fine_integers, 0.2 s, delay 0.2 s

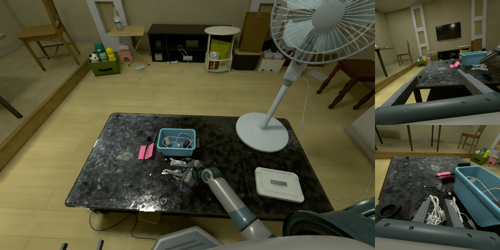R 531 -38 69, 55 61 -57, 75 -66 0, 41. L 274 366 140, 98 -16 -7, -16 -99 1, 128. Base. Head -14 49. Camera 127 -18 908, 64 -16 -75, -24 -97 0
53132,-3815,6939,-22765,-10234,-11857,4105,27353,36631,14016,22084,-1698,20550,12800,0,0,0,-2421,8499

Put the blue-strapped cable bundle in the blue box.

53993,-2719,4422,-22770,-10245,-11837,4105,27352,36634,14010,22080,-1700,20556,12800,-2,-2,-2,-2421,8499
